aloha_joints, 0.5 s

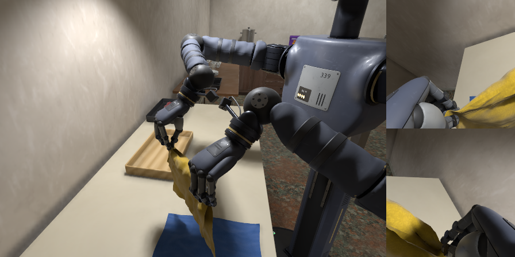R joints 100 39 -104 115 53 -72 85, 554 -115 1064, 6 0 -100, 100 0 6, 0, tips 15 39 123, 23 49 125, 2 46 125, -13 47 122, -27 49 109. L joints 64 36 -61 115 38 -94 64, 554 118 1064, 6 0 -100, -100 -1 -6, 0, tips 14 -40 124, 23 -51 126, 4 -50 125, -13 -47 122, -28 -49 109. Torso joints 763. Base. Camera 734 455 1409, -37 -82 -44, -91 42 -1
[1.125, 0.624, -1.071, 2.007, 0.655, -1.640, 1.111, 0.00, 0.014, -0.040, 0.124, 0.023, -0.051, 0.126, 0.004, -0.050, 0.125, -0.013, -0.047, 0.122, -0.028, -0.049, 0.109, 1.749, 0.685, -1.818, 2.003, 0.923, -1.252, 1.476, 0.00, 0.015, 0.039, 0.123, 0.023, 0.049, 0.125, 0.002, 0.046, 0.125, -0.013, 0.047, 0.122, -0.027, 0.049, 0.109, 0.763, 0.000, 0.000, 0.000]

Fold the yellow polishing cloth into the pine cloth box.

[1.125, 0.626, -1.071, 2.007, 0.655, -1.638, 1.110, 0.00, 0.019, -0.069, 0.110, 0.019, -0.034, 0.118, 0.005, -0.042, 0.121, -0.013, -0.048, 0.122, -0.028, -0.049, 0.109, 1.749, 0.683, -1.818, 2.001, 0.923, -1.252, 1.476, 0.00, 0.019, 0.063, 0.112, 0.019, 0.032, 0.118, 0.005, 0.039, 0.121, -0.013, 0.048, 0.122, -0.028, 0.049, 0.109, 0.763, 0.005, -0.001, -0.292]
